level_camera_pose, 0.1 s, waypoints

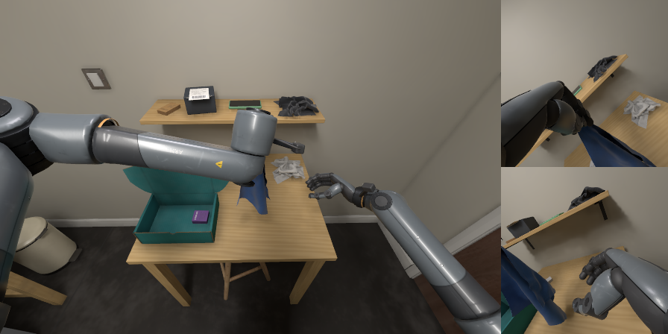R 214 497 435, -88 47 8, 9 -1 100, 36, tips 17 21 123, 26 73 124, 6 73 125, -15 74 121. L 35 314 455, -2 92 39, -15 38 -91, 0, tips 12 -51 121, 23 -44 122, 6 -57 129, -13 -47 121. Base. Head 0 42. Camera 1461, 0 67 74, 100 0 0
R553624359412547508509499600036t500500500i500500500m500500500r500500500 L509579364498592539485538409000t500500500i500500500m500500500r500500500 B500500500 E500500

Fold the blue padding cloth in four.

R553624359412547508509498600036t500499500 L509578364498592539483538409000t509478489i499510495m500518490r499500500 E499500
